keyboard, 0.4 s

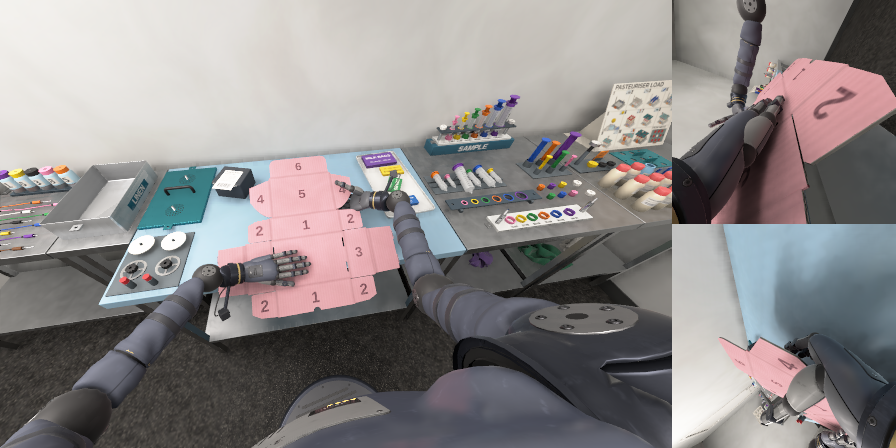R -6 517 599, -94 -30 13, -21 86 46, 96, tips 15 -12 123, 21 106 124, 4 106 125, -13 107 121, -28 105 102. L -177 670 362, 31 80 52, -94 35 3, 30, tips 55 -104 74, 27 -144 96, 4 -153 102, -17 -145 98, -40 -123 85. Base. Head -19 50. Camera 1493, 0 76 65, 100 0 0

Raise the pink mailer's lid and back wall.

R> r14 s12 i6 q1 j1 L> d2 f7 s12 k14 l2 x1 index -1 2 1
